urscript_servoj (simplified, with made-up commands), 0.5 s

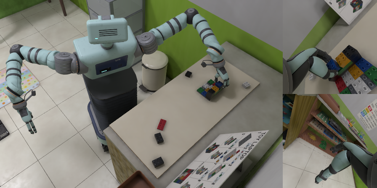R joints -56 50 66 134 107 -63 11, 264 -498 823, 0 0 -100, 100 0 0, 81, tips 13 -10 103, 18 89 104, 3 90 105. L joints 111 124 -97 113 -112 61 -162, 480 515 899, 0 -1 -100, -96 -29 1, 26, tips 13 -20 104, 19 -59 105, 5 -59 105. Torso joints 110. Base. Camera 1049 -216 1892, -55 24 -80, 41 91 0
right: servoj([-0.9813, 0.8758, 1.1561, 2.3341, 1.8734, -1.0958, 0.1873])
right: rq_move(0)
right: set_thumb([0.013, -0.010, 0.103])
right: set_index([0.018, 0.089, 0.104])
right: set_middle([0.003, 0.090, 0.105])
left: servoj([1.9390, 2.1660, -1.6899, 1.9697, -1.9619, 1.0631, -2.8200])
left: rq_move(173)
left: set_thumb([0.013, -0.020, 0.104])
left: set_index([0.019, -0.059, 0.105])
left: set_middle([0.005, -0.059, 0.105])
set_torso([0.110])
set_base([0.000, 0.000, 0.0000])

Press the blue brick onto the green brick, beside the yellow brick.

left: servoj([1.9329, 2.1619, -1.7068, 1.9768, -1.9610, 1.0282, -2.7788])
left: rq_move(220)
left: set_thumb([0.014, -0.044, 0.095])
left: set_index([0.018, -0.046, 0.101])
left: set_middle([0.004, -0.046, 0.100])
